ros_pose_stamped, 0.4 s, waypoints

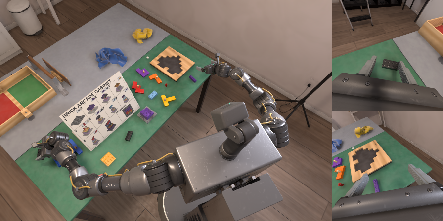R 743 -320 134, 81 12 -57, 14 -99 0, 110. L 501 818 89, 12 76 -64, 99 -16 0, 61. Base. Camera -110 324 1297, 45 -20 -87, -35 -94 3
right_pose: {position: {x: 0.7433, y: -0.3197, z: 0.1342}, orientation: {x: -0.884, y: -0.062, z: -0.462, w: 0.033}}
right_gripper: {position: 0.1100}
left_pose: {position: {x: 0.5013, y: 0.8183, z: 0.0893}, orientation: {x: -0.689, y: -0.588, z: -0.321, w: 0.276}}
left_gripper: {position: 0.0613}
base: {forward: 0.0000, left: 0.0000, turn_left: 0.000}

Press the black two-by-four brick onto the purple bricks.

right_pose: {position: {x: 0.7436, y: -0.3198, z: 0.1338}, orientation: {x: -0.884, y: -0.062, z: -0.462, w: 0.034}}
left_pose: {position: {x: 0.5268, y: 0.8400, z: 0.0557}, orientation: {x: -0.689, y: -0.588, z: -0.322, w: 0.275}}
left_gripper: {position: 0.0831}
